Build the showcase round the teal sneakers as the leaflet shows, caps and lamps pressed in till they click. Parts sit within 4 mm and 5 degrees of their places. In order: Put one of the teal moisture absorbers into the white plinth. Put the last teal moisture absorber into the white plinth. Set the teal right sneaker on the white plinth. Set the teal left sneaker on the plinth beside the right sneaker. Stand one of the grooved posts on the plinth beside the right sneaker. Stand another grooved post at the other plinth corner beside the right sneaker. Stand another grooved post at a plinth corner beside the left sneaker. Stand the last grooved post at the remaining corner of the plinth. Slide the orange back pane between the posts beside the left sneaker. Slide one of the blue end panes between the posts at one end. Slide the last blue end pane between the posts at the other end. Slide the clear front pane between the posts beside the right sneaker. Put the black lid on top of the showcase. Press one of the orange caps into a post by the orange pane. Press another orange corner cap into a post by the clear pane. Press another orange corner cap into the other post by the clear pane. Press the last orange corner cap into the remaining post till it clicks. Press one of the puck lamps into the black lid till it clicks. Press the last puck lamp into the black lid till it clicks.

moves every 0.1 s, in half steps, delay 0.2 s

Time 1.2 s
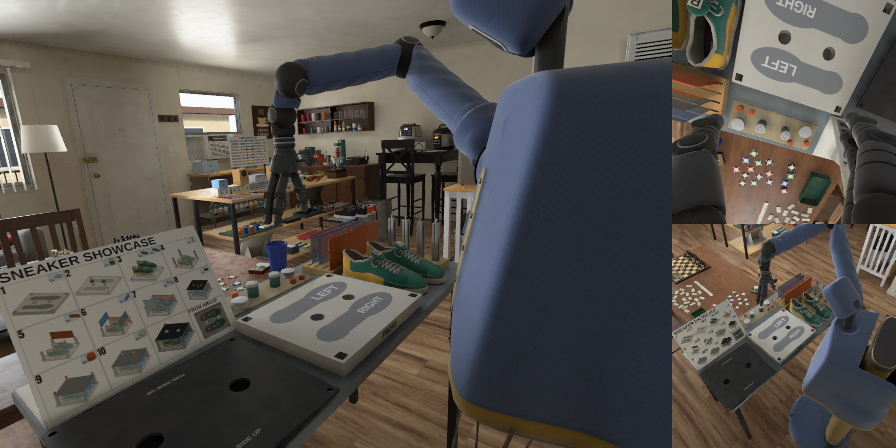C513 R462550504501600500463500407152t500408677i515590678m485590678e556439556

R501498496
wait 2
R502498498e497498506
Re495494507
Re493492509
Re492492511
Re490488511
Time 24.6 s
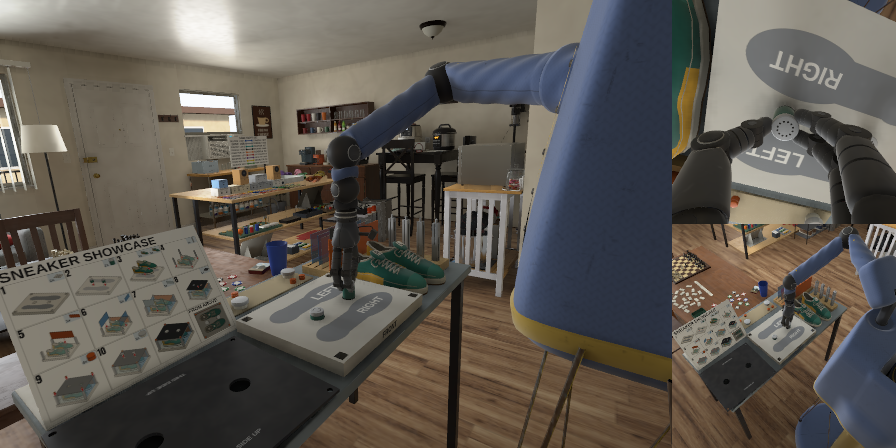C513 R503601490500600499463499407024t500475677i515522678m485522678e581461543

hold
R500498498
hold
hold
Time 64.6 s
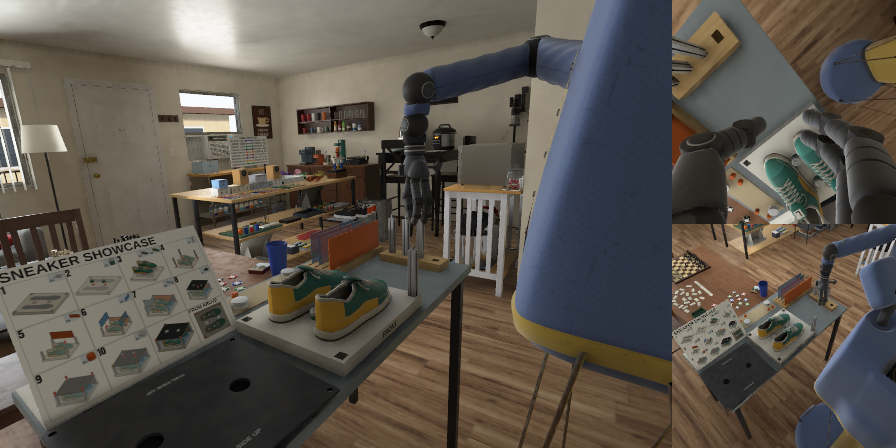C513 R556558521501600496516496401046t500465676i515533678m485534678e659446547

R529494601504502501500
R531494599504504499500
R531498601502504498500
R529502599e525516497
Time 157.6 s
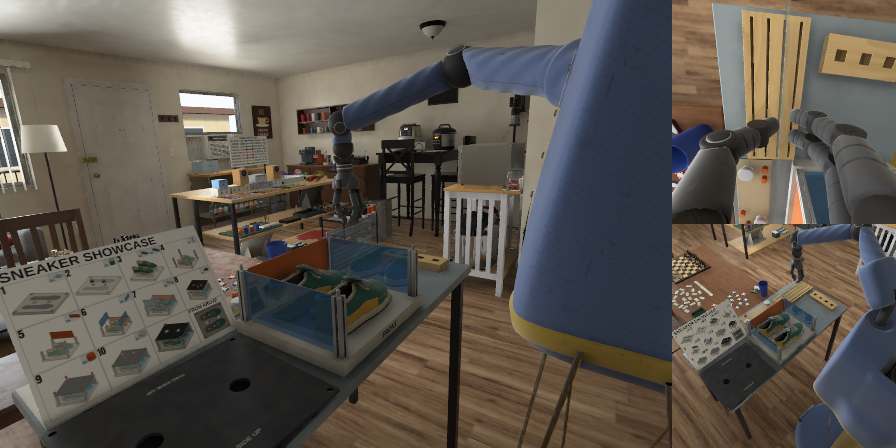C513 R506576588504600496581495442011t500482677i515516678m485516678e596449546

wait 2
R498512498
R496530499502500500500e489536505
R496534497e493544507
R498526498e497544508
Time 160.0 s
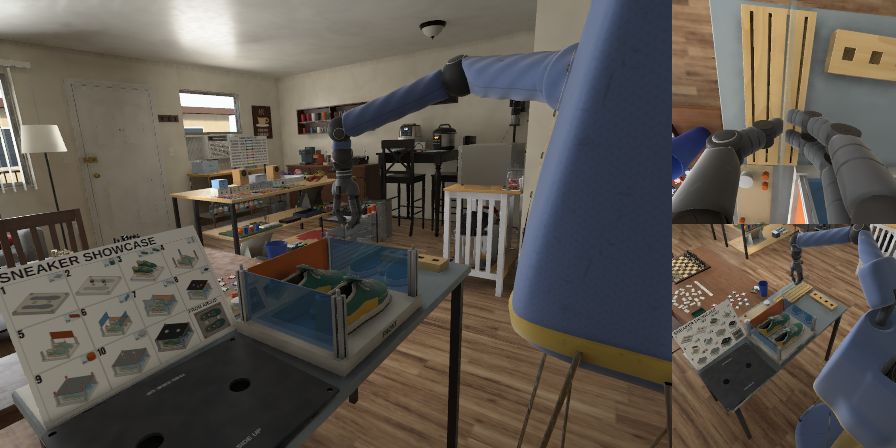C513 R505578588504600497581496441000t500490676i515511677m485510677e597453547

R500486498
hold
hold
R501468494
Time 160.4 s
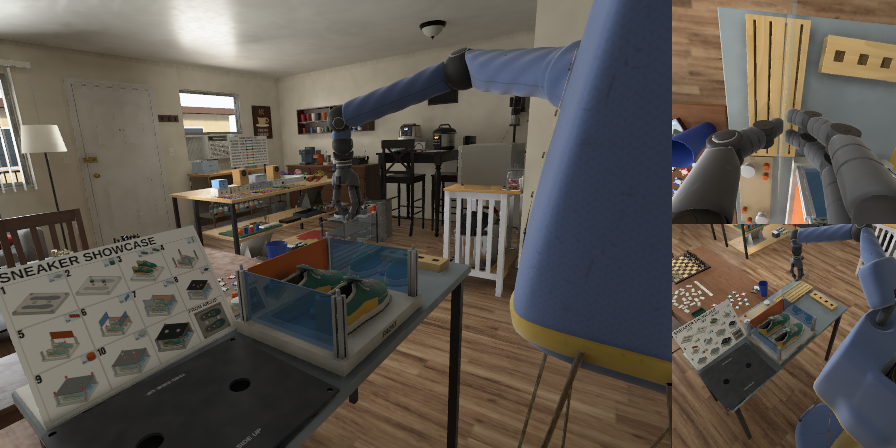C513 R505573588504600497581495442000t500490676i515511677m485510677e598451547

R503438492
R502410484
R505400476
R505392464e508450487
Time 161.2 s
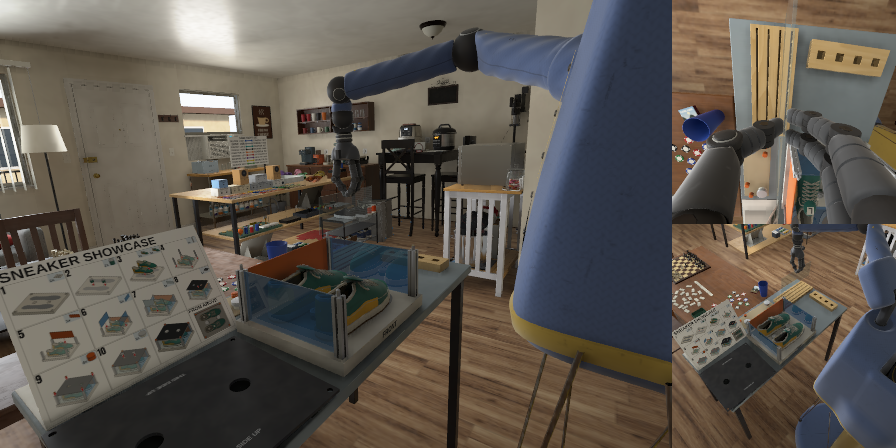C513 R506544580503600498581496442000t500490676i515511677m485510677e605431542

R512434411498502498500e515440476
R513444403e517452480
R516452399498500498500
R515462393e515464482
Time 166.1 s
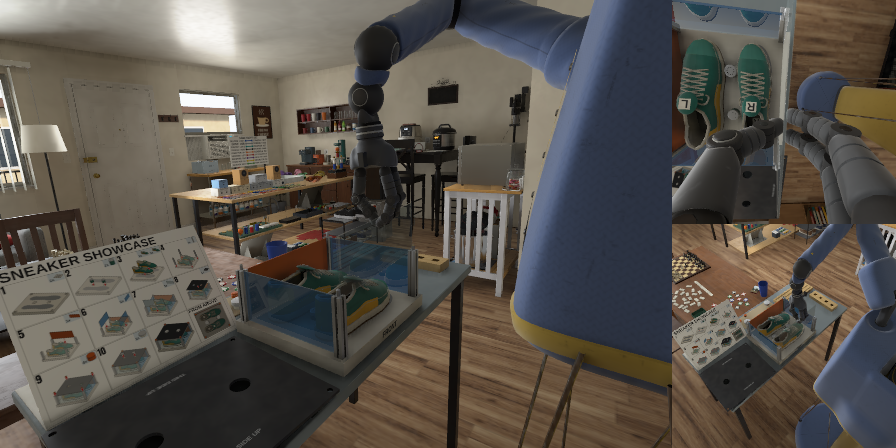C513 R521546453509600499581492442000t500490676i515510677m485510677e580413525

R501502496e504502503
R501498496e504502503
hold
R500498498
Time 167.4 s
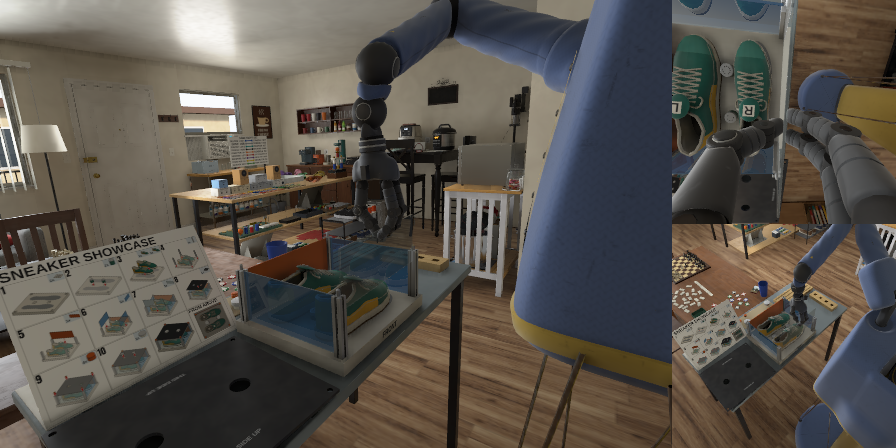C513 R522556454507600497581492442000t500490676i515510677m485510677e579421529

R501562496e478548513
R501554496e480544511
R503544496e486538510
R500532498e491528509
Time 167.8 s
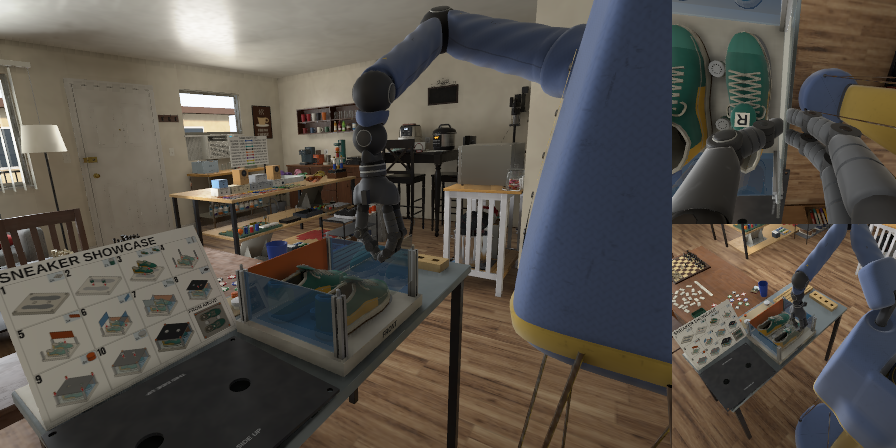C513 R522570454508600497581492442000t500490676i515510677m485510677e573431531

R500524498e495522507
R501520496e497518508
R501512496e499514506
Re503504505
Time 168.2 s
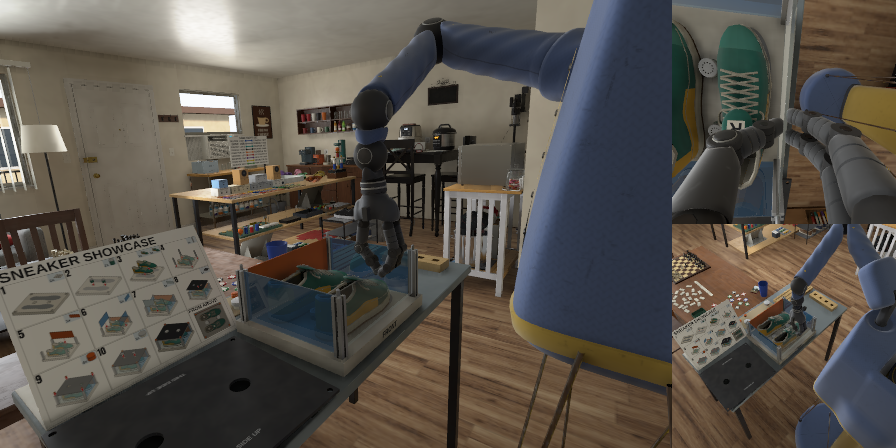C513 R522577454507600497581492442000t500490676i515510677m485510677e570436531

hold
R500498498500500500500
Rt500516493i500487494m500487495
Rt500506498i500495498m500495498
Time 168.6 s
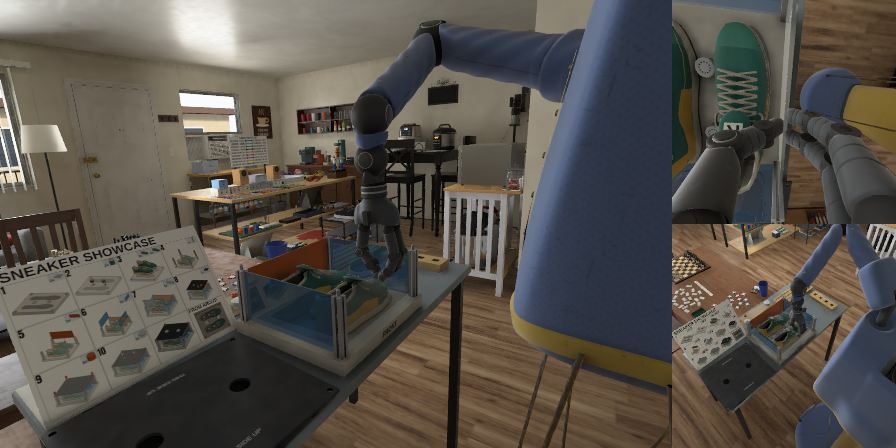C513 R522578454507600497581492442000t500490676i515510677m485510677e570436532

Rt500499500i500501500m500501500
R501500496t500498500i500502500m500502500
Rt500497500i500503500m500503500
Rt500497500i500503500m500503500
hold
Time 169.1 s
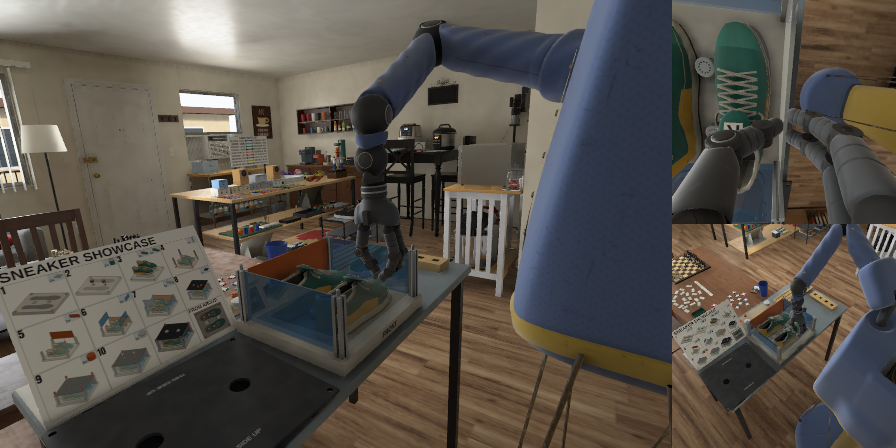C513 R522578454507600497581492442003t500487676i515513677m485513678e570436532

Rt500497500
Rt500497500i500501500m500501500
Rm500501500
R500494498m500501500
R500482498t500499500i500501500m500501500
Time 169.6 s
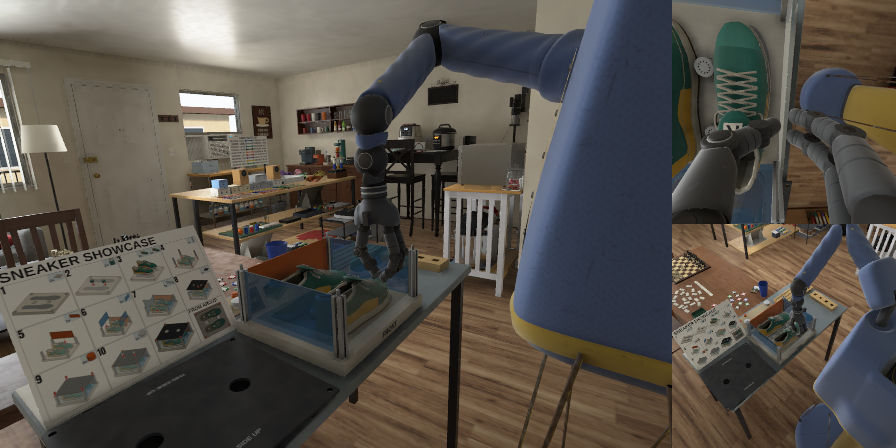C513 R522578454507600497581492442009t500483676i515515677m485515678e570436532

R500470498
R501466496
R501470496
R501480496
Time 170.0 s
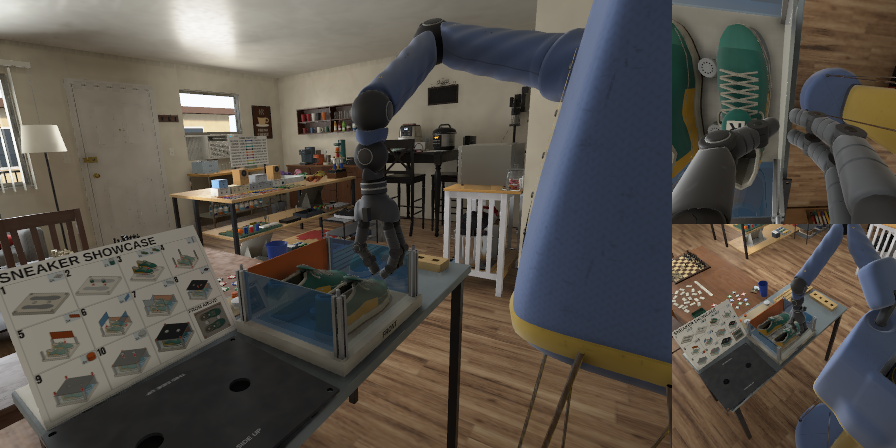C513 R522574454507600497581492442011t500482676i515516678m485516678e572433531

hold
hold
hold
hold
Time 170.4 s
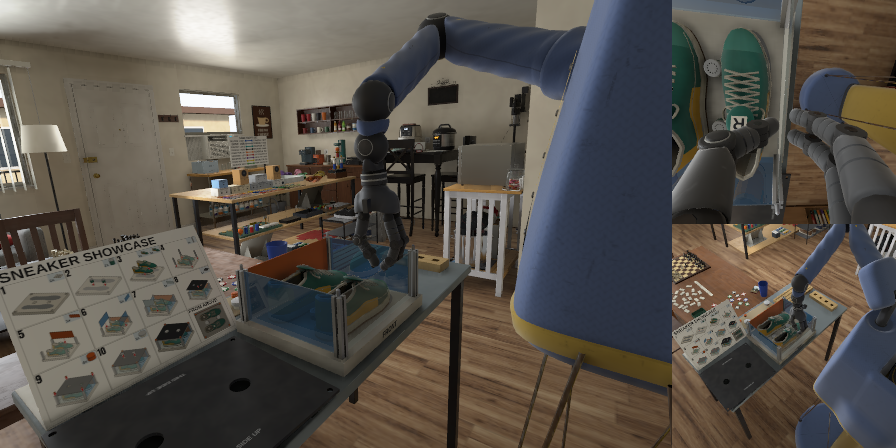C513 R522571454507600497581492442011t500482676i515516678m485516678e573431531

R488476486500494500500t500495500i500505500m500505500e495482489
R472456472500486500500t500487500i500513500m500514500e483466475
R446452452502476502500t500479500i500521500m500521500e455464458
R430462438502468502500t500475500i500526500m500526500e435472447
R419472430500462502500t500473500i500528500m500527500e422478437
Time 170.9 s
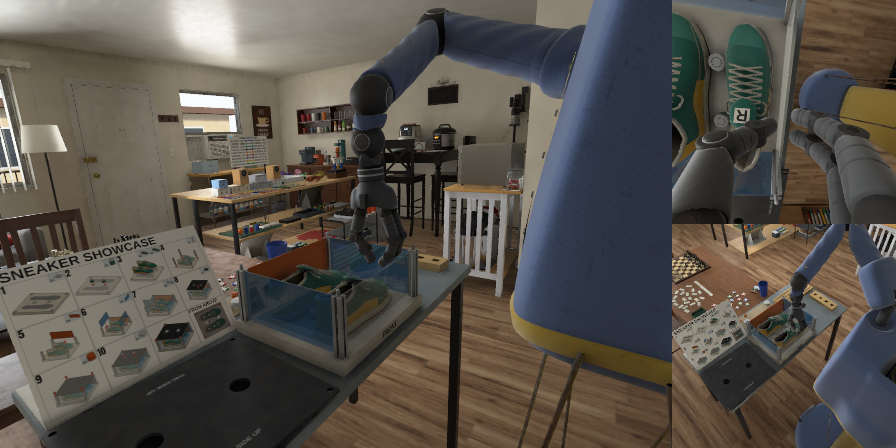C513 R516565449507600498586493450034t500470677i515527678m485527678e568425526

R419482430500460502500t500473500i500528500m500528500
R420490433500462502500t500474500i500528500m500528500
R421494431500462502500t500473500i500528500m500528500
R421498431499462504500e429498432
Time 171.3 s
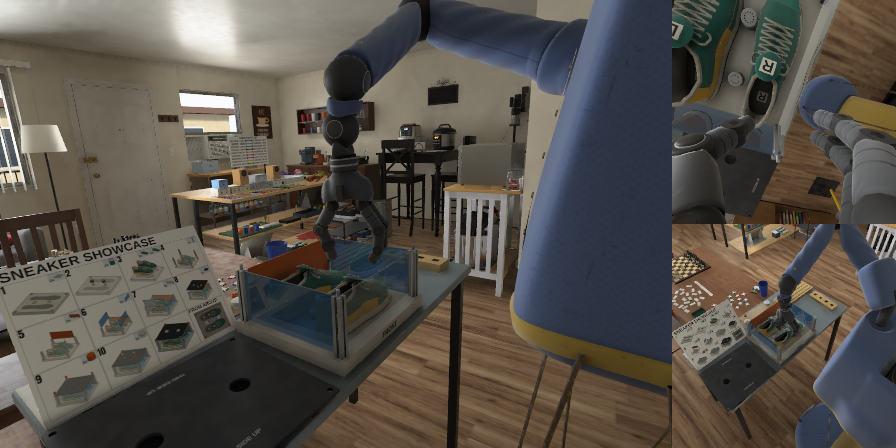C513 R499561435507600500597494476101t500437677i515561678m485561679e550422511

R421502431499462504500t500490500e431498428
R419504428499462504500t500496500e431504428
R421508431499462504500e435510430
R419514430499462504500e437514429
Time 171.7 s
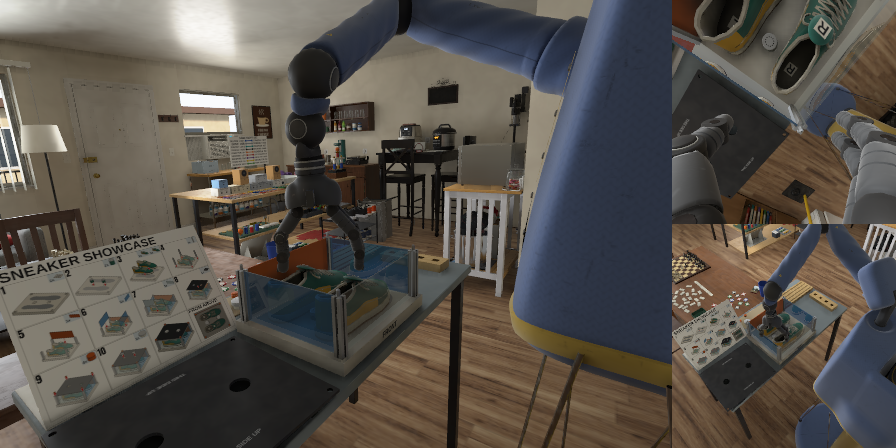C513 R484561423506600501600494501138t500419677i515580678m485579678e535421495

R420518433499462504500e440518425
R421522431499462504500e442520423
R419528430499462504500e442524421
R420536433499462504500e444530422
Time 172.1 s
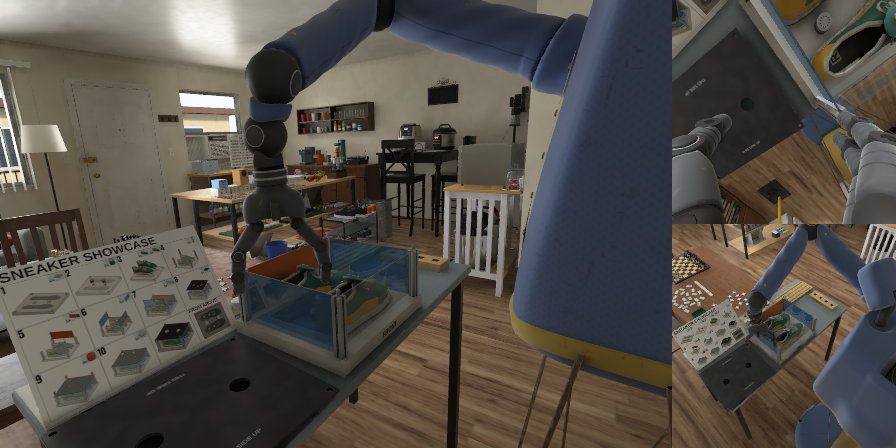C513 R466565408504600501596496529140t500418677i515580678m485580678e521424478

R420542433497462504500e446534422
R426550435497464504500
R430562440499466504500e448570440
R440576449499472504500e451598463
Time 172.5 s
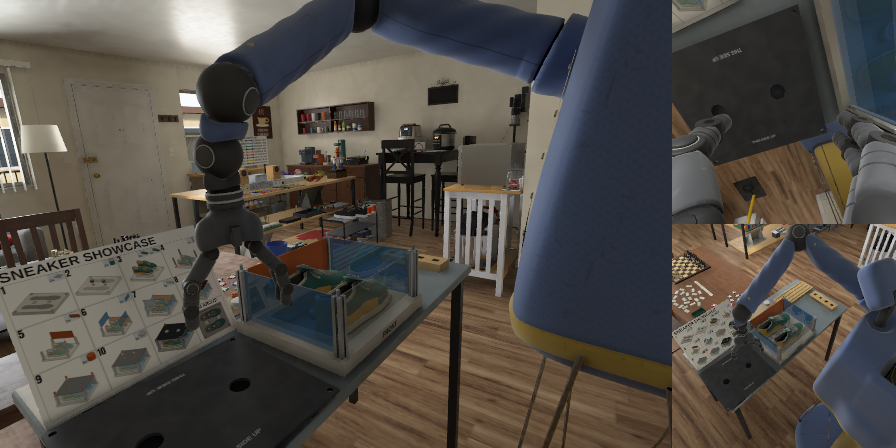C513 R449573394503600501584497555140t500418677i515580678m485580678e509430460

R453586461499478504500e458614482
R471584476499486504500e468612496
R487572488499494504500e480602511
R498558498e488574511
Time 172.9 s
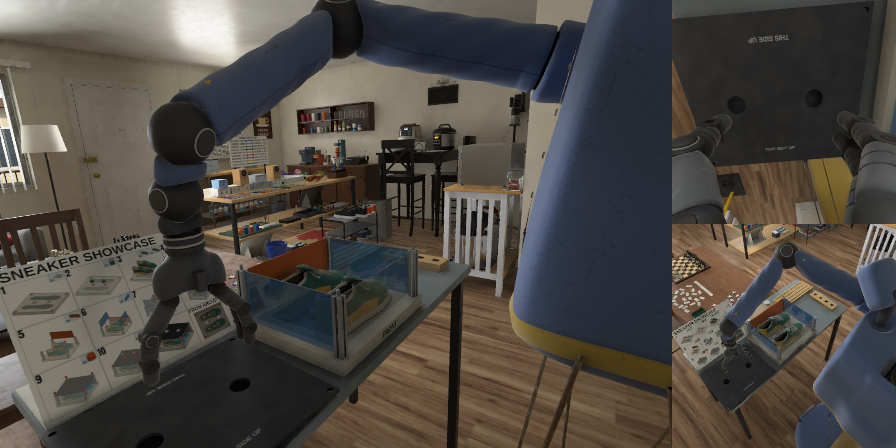C513 R437590384502600501571498570140t500418677i515580678m485580678e500452454

R502544500500500502500e495550509
R502522500
R502508500
hold
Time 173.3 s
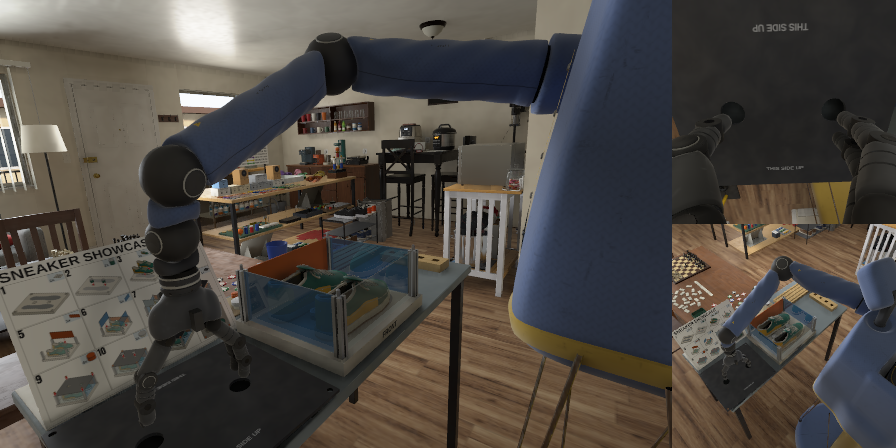C513 R436602383501600500570499572140t500418677i515580678m485580678e498463455

hold
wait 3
R502498498
hold
R504500501
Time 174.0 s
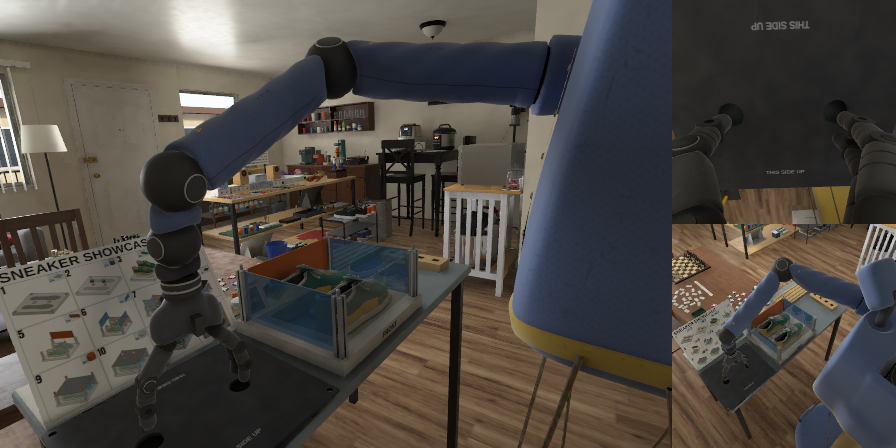C513 R436602383501600500570499571140t500418677i515580678m485580678e498463455

hold
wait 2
Rm500506499
Rm500516495
Rm500518494
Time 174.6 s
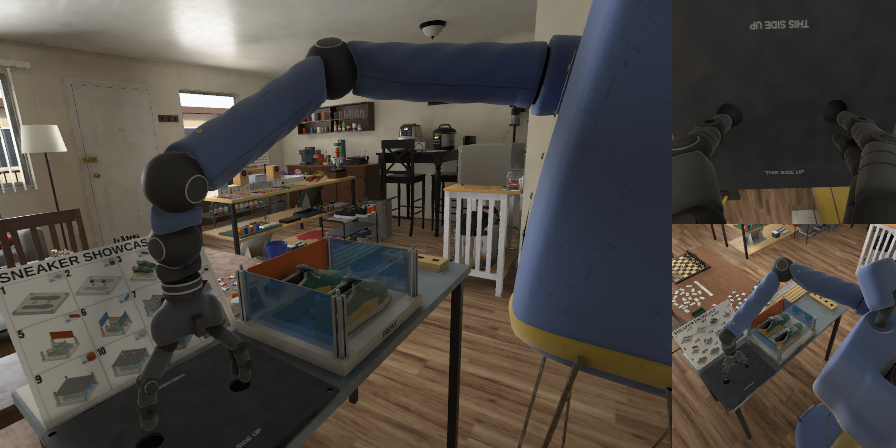C513 R436603383501600500570499571140t500418677i515580678m485581678e498463455

Rm500517493
Rm500517492
Rm500515492
Rm500512493
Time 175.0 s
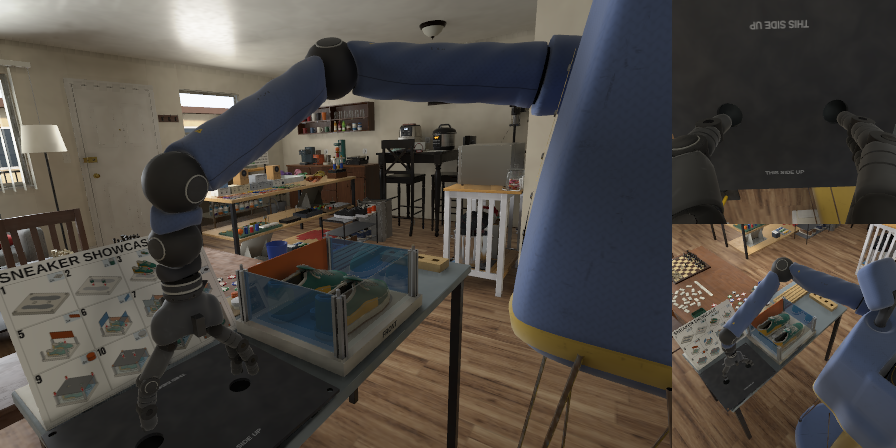C513 R436603383501600500570499571151t500418677i515580678m485602671e498463455

Rm500509494
Rm500507496
Rm500505497
Rm500505497
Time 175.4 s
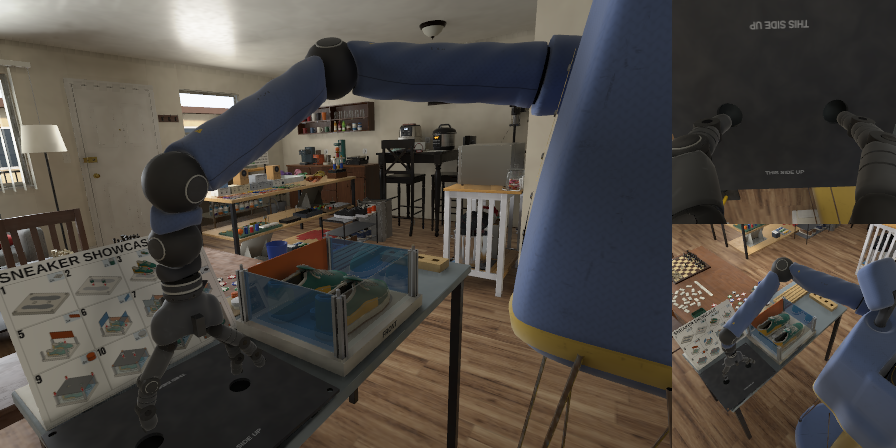C513 R436603383501600500570499571152t500418677i515580678m485618662e498463455

Rm500505497
R502500498m500506496
R505516497m500505496
R505532497m500503497
R505536497
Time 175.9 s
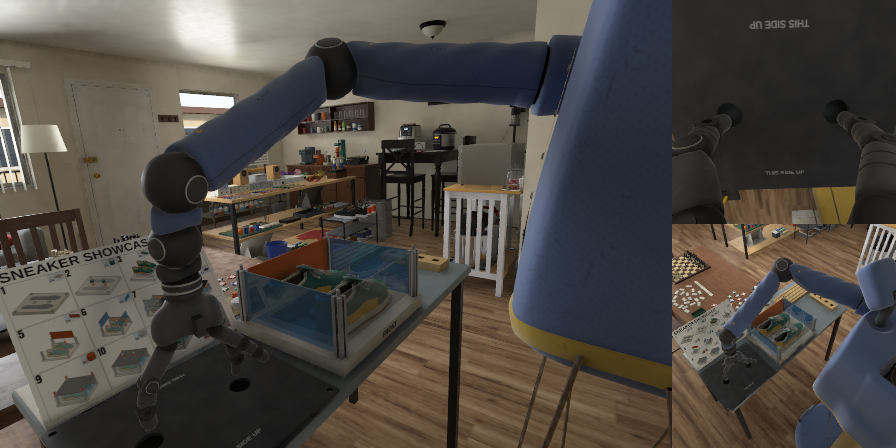C513 R436604383501600500570499571152t500418677i515580678m485625657e498464455

R502530498m500502498e497542506
R502526498m500504496e499546510
R502522500e500542512
R502514500500500500500e499528504
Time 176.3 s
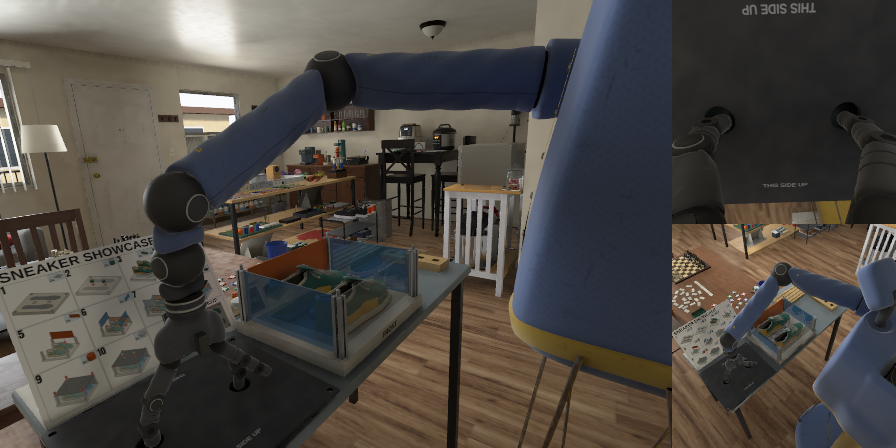C513 R436611383501600500570499571152t500418677i515580678m485623658e497472455

Re500514502
hold
hold
Ri500487502
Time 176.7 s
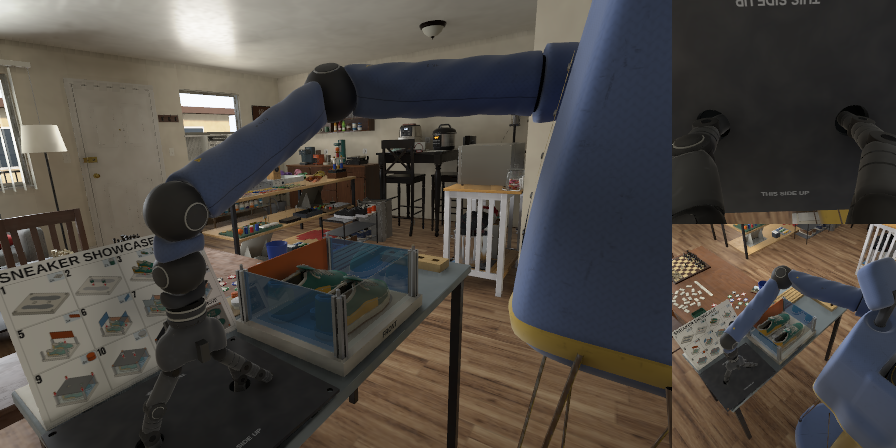C513 R436613383501600500570499572152t500418677i515580678m485624658e497475456

Ri500482503
hold
Ri500486501
Ri500485501
Ri500484500
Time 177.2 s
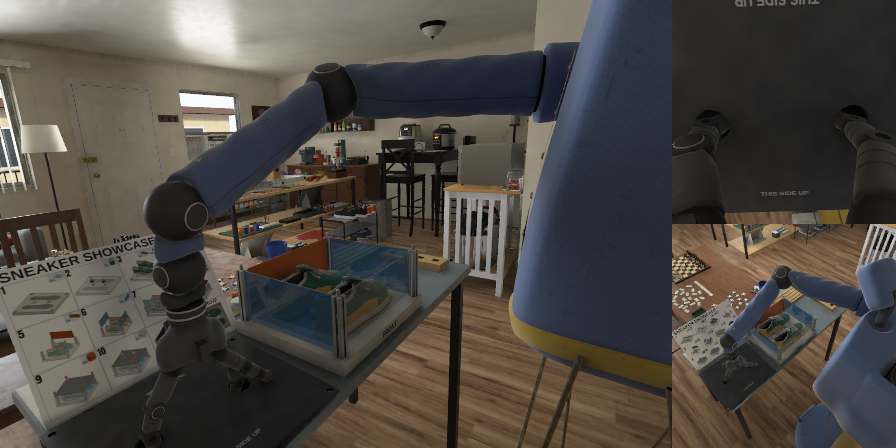C513 R436613383501600500570499571152t500418677i515566681m485624658e497475456

Rt500501500i500483500
hold
Ri500486499
Ri500488499
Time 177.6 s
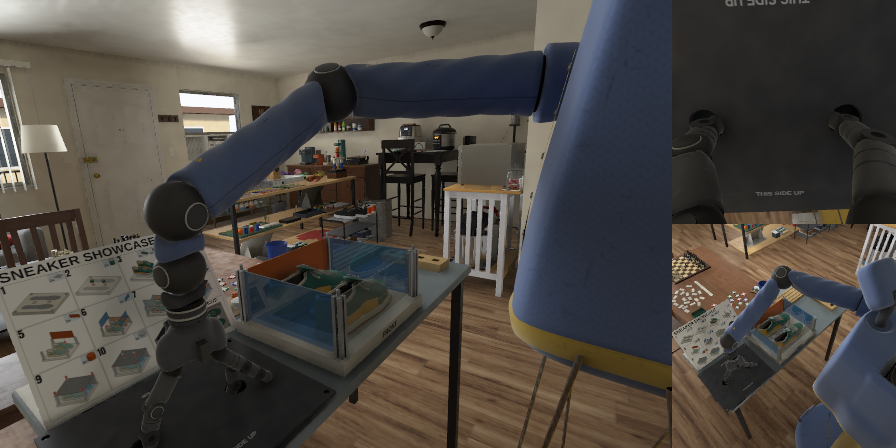C513 R436613383501600500570499571152t500413676i515558681m485624658e497475456

Ri500490499
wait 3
R502494500
hold
R500494500
hold
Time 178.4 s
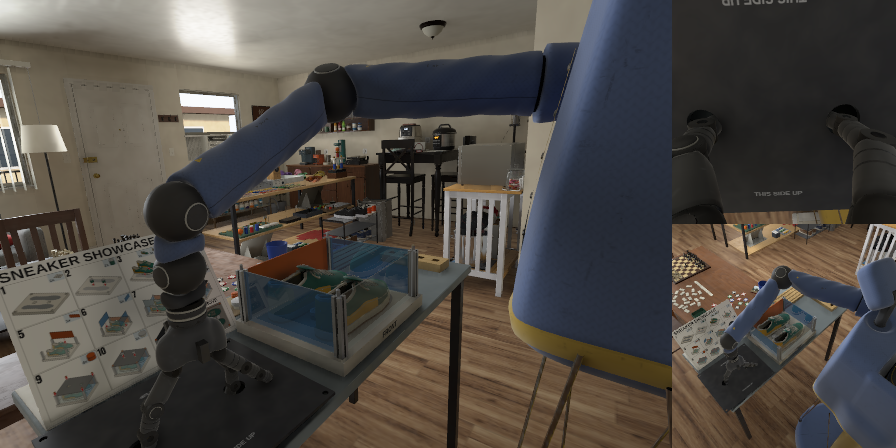C513 R436613383501600500570499572152t500412675i515556680m485624658e497475456

hold
hold
R502476500
R502456500
R504436501
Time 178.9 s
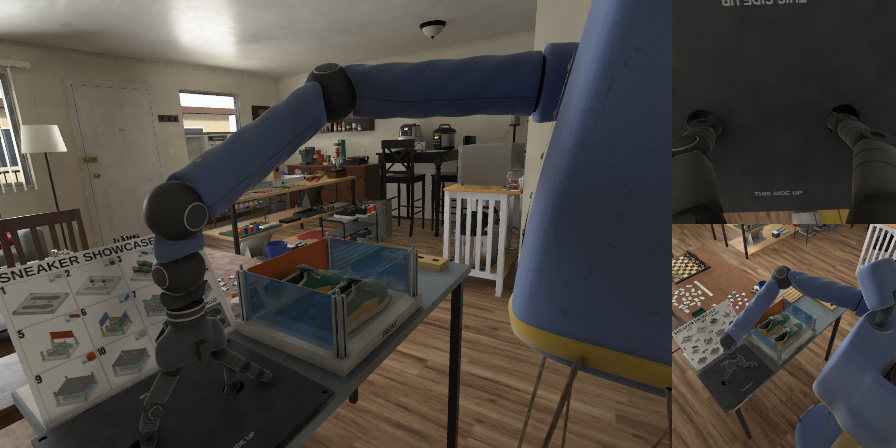C513 R436613383501600500570499572152t500412675i515556680m485624658e497474456

R506422501
R507404507
R511392512
R517390523
